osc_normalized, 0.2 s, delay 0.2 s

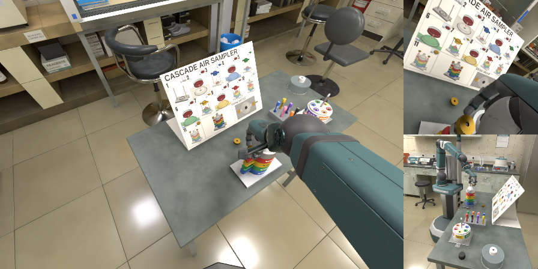R 204 471 976, 0 0 -100, 32 95 0, 16, tips 11 25 124, 20 69 125, 7 44 70. Base. Head 70 52. Camera -34 244 1422, 21 58 -79, 94 -34 0

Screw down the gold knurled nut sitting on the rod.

[0.000, 0.000, 0.000, 0.000, 0.000, 0.000, 1.00, 0.046, 0.051, -0.008, -0.032, -0.057, -0.018, 0.000, 0.000, 0.000, 0.000, 0.000, 0.000, 0.000, 0.000]
